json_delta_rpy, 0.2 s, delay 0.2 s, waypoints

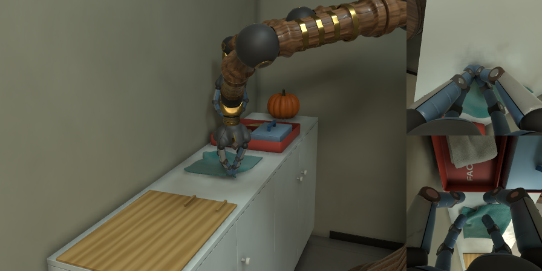R 789 -151 917, 0 9 -100, -71 70 6, 55, tips 0 -37 179, 37 0 179, 0 37 179, -37 0 179. L 644 189 802, 7 -12 -99, 29 95 -9, 1, tips 0 9 181, 9 -1 183, 1 -12 181, -12 2 179. Base. Camera 56 1579 1391, 43 -85 -29, -90 -44 -4

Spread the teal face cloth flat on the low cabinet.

{"right": {"position": {"x": 0.3, "y": -0.3, "z": 0.0}, "rotation": {"roll": -0.4, "pitch": -0.1, "yaw": 0.0}, "thumb": {"thumb_x": 0.0, "thumb_y": -0.1, "thumb_z": -0.5}, "index": {"index_x": 0.1, "index_y": 0.0, "index_z": 0.7}, "middle": {"middle_x": -0.1, "middle_y": 0.4, "middle_z": 0.1}, "ring": {"ring_x": 0.5, "ring_y": 0.0, "ring_z": -0.6}}, "left": {"position": {"x": -5.4, "y": 13.1, "z": -0.6}, "rotation": {"roll": 0.1, "pitch": 0.1, "yaw": 0.0}, "grip": 0.00, "thumb": {"thumb_x": 0.0, "thumb_y": -20.0, "thumb_z": -12.4}, "index": {"index_x": -32.8, "index_y": 1.1, "index_z": -19.0}, "middle": {"middle_x": -1.2, "middle_y": 27.7, "middle_z": -17.3}, "ring": {"ring_x": 22.4, "ring_y": -1.5, "ring_z": -13.9}}, "base": {"forward": 0.0, "left": 0.1, "turn_left": 0.0}}
